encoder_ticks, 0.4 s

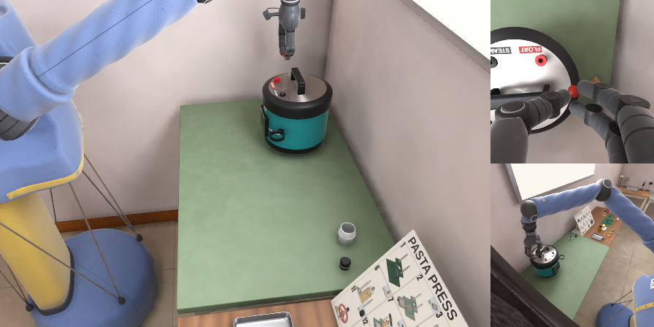R joints 121 13 -116 75 -72 35 78, 907 5 313, 5 12 -99, 25 96 13, 2, tips 0 -14 177, 15 16 179, -15 7 176. Torso joints 577. Base. Camera 393 -1173 916, 21 72 -66, 95 -31 -3
3425,2194,723,2901,1234,2442,2933,2,0,-14,177,15,16,179,-15,7,176,577,0,0,2048

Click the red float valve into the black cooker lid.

3432,2261,729,3006,1246,2422,2914,0,0,-9,175,15,9,177,-15,7,176,577,0,0,2048
